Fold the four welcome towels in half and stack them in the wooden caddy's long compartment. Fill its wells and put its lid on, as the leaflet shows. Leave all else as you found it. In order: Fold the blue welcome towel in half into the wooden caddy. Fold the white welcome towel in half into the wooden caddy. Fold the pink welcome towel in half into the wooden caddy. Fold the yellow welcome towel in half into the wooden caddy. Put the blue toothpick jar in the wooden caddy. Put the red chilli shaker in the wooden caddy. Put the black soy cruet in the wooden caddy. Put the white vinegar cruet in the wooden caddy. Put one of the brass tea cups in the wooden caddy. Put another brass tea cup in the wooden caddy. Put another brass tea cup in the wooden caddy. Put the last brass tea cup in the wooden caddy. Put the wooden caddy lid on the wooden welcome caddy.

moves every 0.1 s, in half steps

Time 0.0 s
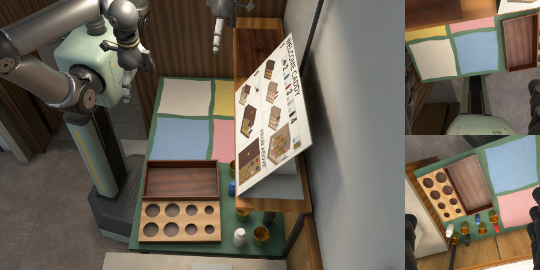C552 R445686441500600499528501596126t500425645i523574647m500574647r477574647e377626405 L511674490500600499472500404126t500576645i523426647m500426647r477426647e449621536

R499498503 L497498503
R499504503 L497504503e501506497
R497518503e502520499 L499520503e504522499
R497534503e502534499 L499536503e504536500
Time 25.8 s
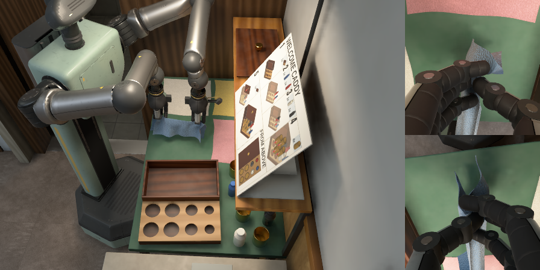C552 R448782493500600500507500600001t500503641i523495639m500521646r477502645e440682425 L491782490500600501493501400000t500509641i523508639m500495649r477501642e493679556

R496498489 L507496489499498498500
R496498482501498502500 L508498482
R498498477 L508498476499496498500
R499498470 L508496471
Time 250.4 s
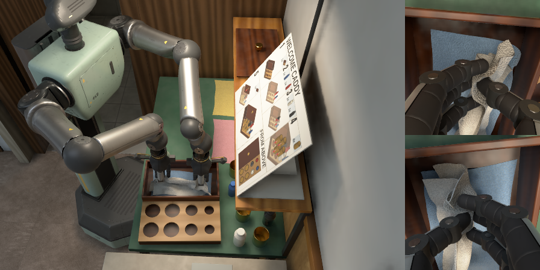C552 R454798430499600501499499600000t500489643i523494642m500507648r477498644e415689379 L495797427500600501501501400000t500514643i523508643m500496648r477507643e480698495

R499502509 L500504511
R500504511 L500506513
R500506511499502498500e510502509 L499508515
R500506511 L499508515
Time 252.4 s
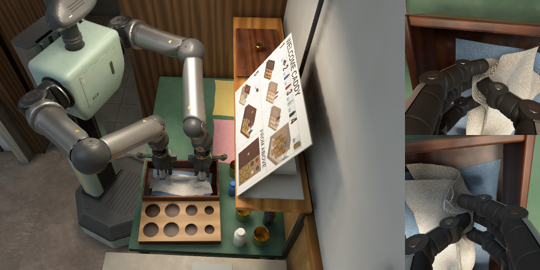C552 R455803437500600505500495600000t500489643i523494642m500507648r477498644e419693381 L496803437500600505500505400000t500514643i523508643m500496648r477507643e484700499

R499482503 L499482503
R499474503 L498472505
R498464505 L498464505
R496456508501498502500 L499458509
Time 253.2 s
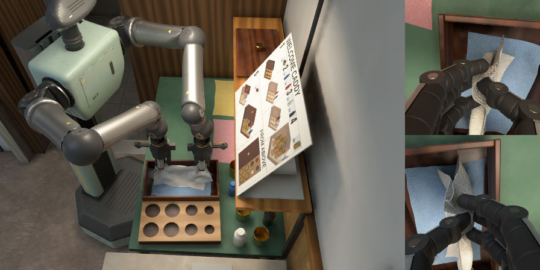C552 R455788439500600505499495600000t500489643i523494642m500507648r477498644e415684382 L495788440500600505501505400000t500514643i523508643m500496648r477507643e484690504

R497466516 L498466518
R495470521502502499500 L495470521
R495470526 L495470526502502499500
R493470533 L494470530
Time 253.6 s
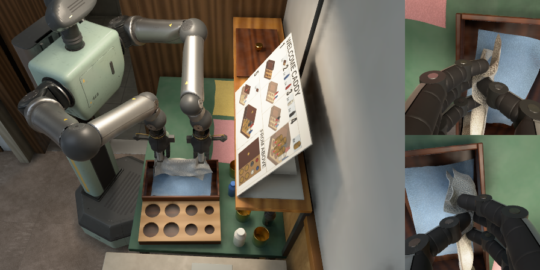C552 R454782444500600506500494600000t500489643i523494642m500507648r477498644e415681383 L495782444501600506500506400000t500514643i523508643m500496648r477507643e485686509

R493472537501502502500 L494472534503502501500e504474526
R493474543503502501500 L493474539e500466528
R491476544 L492476541502502499500e498464529
R490476547502502499500 L490478542e499468532
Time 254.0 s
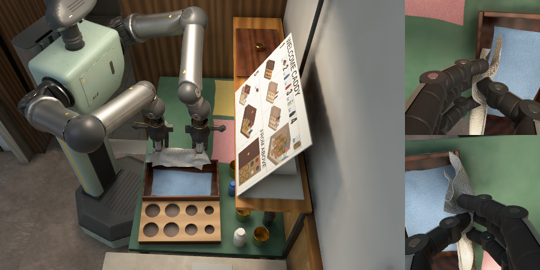C552 R452776453500600507501493600000t500489643i523494642m500507648r477498644e417677387 L493776452501600507498507400000t500514643i523508643m500496648r477507643e486679516

R490478548 L493478543500502500500e504478535
R493484550503502501500 L494482545503502501500
R493486550503502501500 L494486545503502501500
R494492545 L495492543502502499500
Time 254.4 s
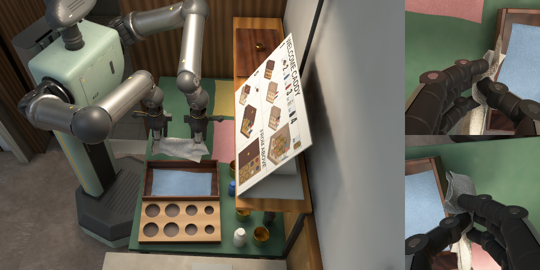C552 R451773463500600509503491600000t500489643i523494642m500507648r477498644e421675393 L492773462500600508497508400000t500514643i523508643m500496648r477507643e487674524

R495494544502502499500 L497494542502502499500
R497496542504502500500e515500522 L496496540504502500500
R497498542506502500500 L498498541506500500500
R498498541506500500500 L501498542506500500500
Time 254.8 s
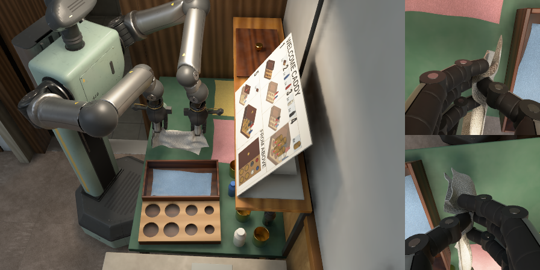C552 R451773472500599512504488599000t500489643i523494642m500507648r477498644e425675398 L491773471501599511496511401000t500514643i523508643m500496648r477507643e488673531

R499498543508500499500 L500498540506500500500
R502500544508500499500 L499498543508500499500
R501500542506500500500 L500500545508500499500
R499498543506500500500 L502500544506500500500e495484515
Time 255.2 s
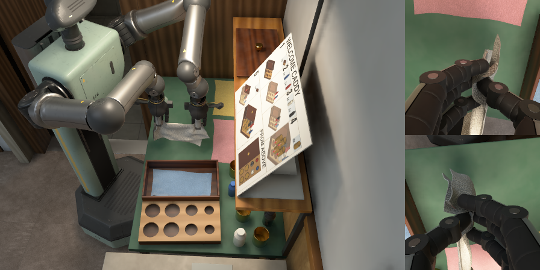C552 R451773482500599517504483598000t500489643i523494642m500507648r477498644e429677402 L492773480501599516496516401000t500514643i523508643m500496648r477507643e488672535

R500498545506500500500 L502498544506500500500t500488495e488472513
R500498545508500499500 L502496544508500499500e490480514
R500500545507500497500 L501498547508500499500e498492518
R501500542506500498500 L502500544506500500500e501496519
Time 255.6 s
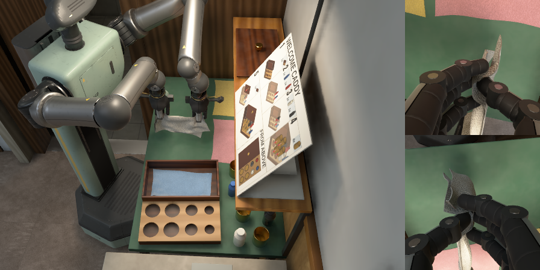C552 R452773492501598522504478598000t500489643i523494642m500507648r477498644e432679407 L492773490501598521496521402000t500514643i523508643m500496648r477507643e487668540

R501498542506500500500 L502500544506500500500
R499498543509500501500 L501500542508500499500
R498500541510500498500 L501500542510500498500
R498502541512500498500 L500502540513500500500
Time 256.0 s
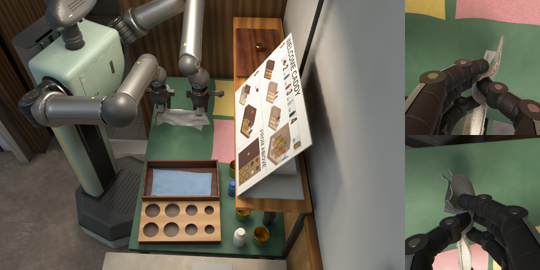C552 R452773502501596528504472596000t500489643i523494642m500507648r477498644e435682411 L493773500501596527496527404000t500514643i523508643m500496648r477507643e487667544

R500504540513500500500 L500502540513500500500
R500504540511500500500e511518513 L500504540513500500500
R498506541510500498500e510514515 L501506542510500498500
R498508541512500498500 L498508541510500498500e494492496
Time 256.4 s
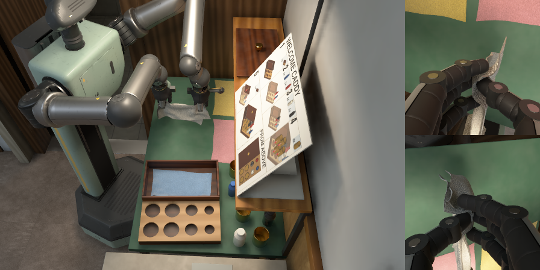C552 R453774511501593536504464593000t500489643i523494642m500507648r477498644e438685414 L493775510502594535496535406000t500514643i523508643m500496648r477507643e487667545

R500508540513500500500 L498508541513500500500e489482487
R499506537511500500500 L500506534510500498500e491488488
R499506530508500499500 L501506530508500499500
R498504524506500498500 L498504524506500500500
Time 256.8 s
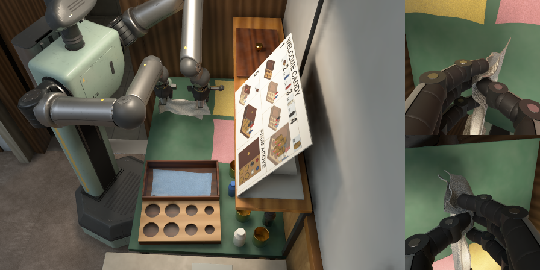C552 R453776519501591542503458591000t500489643i523494642m500507648r477498644e440690417 L494777517502591542496542409000t500514643i523508643m500496648r477507643e485665544

R497502516506500498500 L498502518504500500500
R496500508 L497500510504500499500
hold
hold
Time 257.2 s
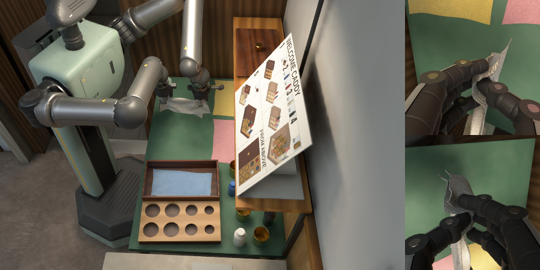C552 R453776520502590544503456590000t500489643i523494642m500507648r477498644e441691418 L494777519502590544496544410000t500514643i523508643m500496648r477507643e485665544

hold
hold
hold
L497498497
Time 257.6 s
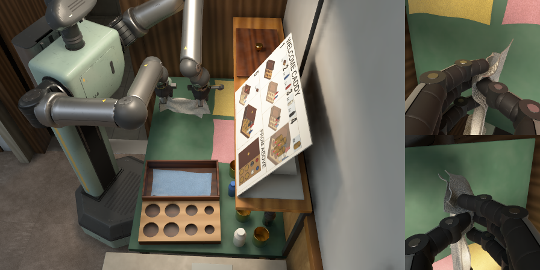C552 R453776521502590544503456590000t500489643i523494642m500507648r477498644e441691417 L494777519502590544496544410000t500514643i523508643m500496648r477507643e485665544

R497498497 L496498495
hold
hold
R496500500
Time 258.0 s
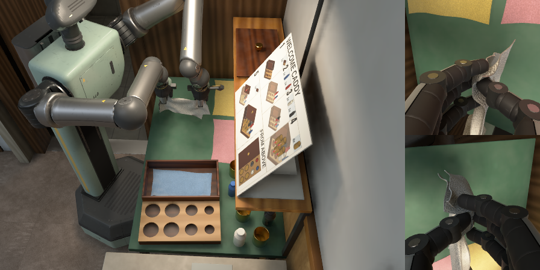C552 R453776520502590544503456590000t500489643i523494642m500507648r477498644e441691417 L494777519502590544496544410000t500514643i523508643m500496648r477507643e485665543

hold
hold
R497498499
hold
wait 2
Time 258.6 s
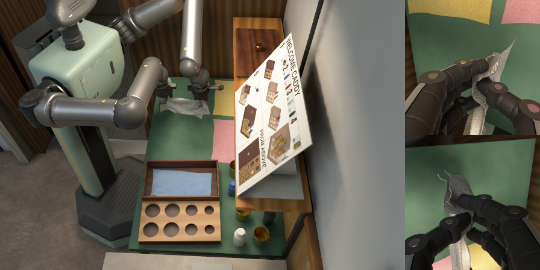C552 R453777520502590544503456590000t500489643i523494642m500507648r477498644e441692417 L494777519502590544496544410000t500514643i523508643m500496648r477507643e485665543

R497502497498500501500 L499502496498500501500
R497506493 L497504493
R496510489496502501500 L498508488496498500500
R496514484494502500500 L496512484496498500500
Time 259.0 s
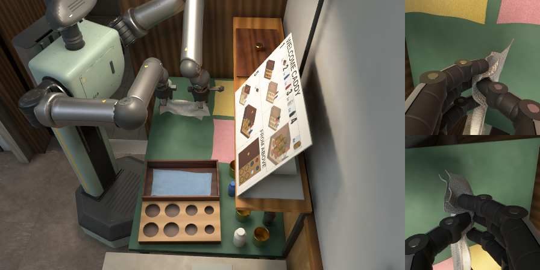C552 R453778518501591542504458591000t500489643i523494642m500507648r477498644e441692417 L494779517502591542497542409000t500514643i523508643m500496648r477507643e486666543

R495518481494500500500 L497516480494500500500
R494520479494500500500 L496518478494500500500
R496520478492500501500 L496518478494500500500
R496520478492500501500 L496518478492500501500
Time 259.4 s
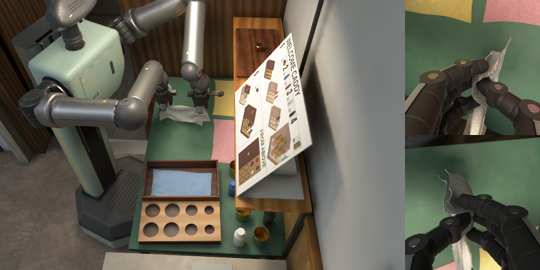C552 R453783514501593537504463593000t500489643i523494642m500507648r477498644e441692417 L493783512501593537496537407000t500514643i523508643m500496648r477507643e487669542

R496520478492500501500 L496518478491500499500
R496520478494500500500 L499518479491500499500
R496520478494500500500 L496520478492500501500
R496520478491500499500 L496520478492500501500
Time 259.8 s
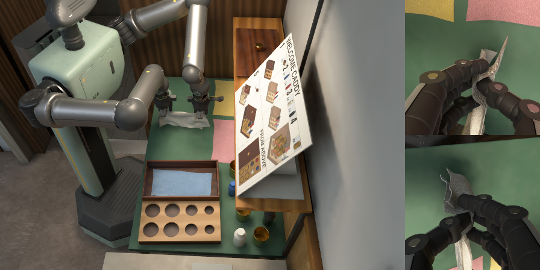C552 R452788509501595532504468595000t500489643i523494642m500507648r477498644e441693417 L493788507501595532496532405000t500514643i523508643m500496648r477507643e489672542

R496520478491500499500 L496518478491500499500e510522498
R496520478492500501500 L496518478491500499500e516534503
R495520476492500501500 L495520476492500501500e515534501
R496518478494502500500 L495520476492500501500e511526496
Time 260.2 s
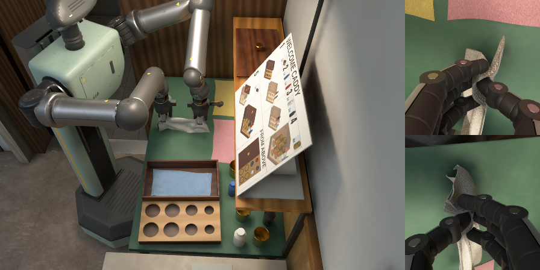C552 R452793504500597526504474597000t500489643i523494642m500507648r477498644e441694418 L493792502501597526496526403000t500514643i523508643m500496648r477507643e492678542

R495518476494502500500 L498518477493500498500
R495518474491500499500 L497516475491500499500
R495518476491500499500e500496506 L495518476492500501500
R497516475492500501500 L495516476492500501500e509530496
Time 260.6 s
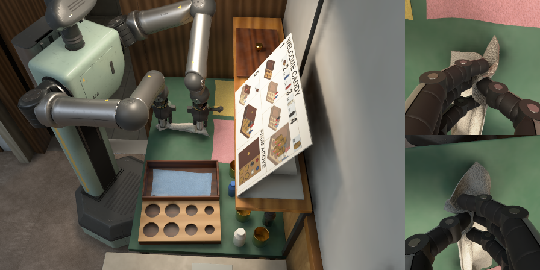C552 R452797499501598520505480598000t500489643i523494642m500507648r477498644e441693418 L493797497501598520496520402000t500514643i523508643m500496648r477507643e493681542

R497516475494500500500 L497516475492500501500e511534502
R496516474494500500500 L497516475492498501500e509532496
R495518474492500501500 L496516474493500498500e507524489
R495516474492500501500 L496514472493500498500
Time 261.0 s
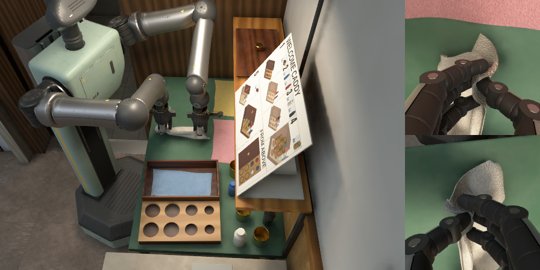C552 R451801493500599515505485599000t500489643i523494642m500507648r477498644e441694418 L493801492501599515496515401000t500514643i523508643m500496648r477507643e495687541

R495516474494500500500 L494514472492500501500
R496514474494500500500 L496514474492500501500
R496512474493500498500 L496512474494500500500
R496512472491500499500 L496510474493500498500
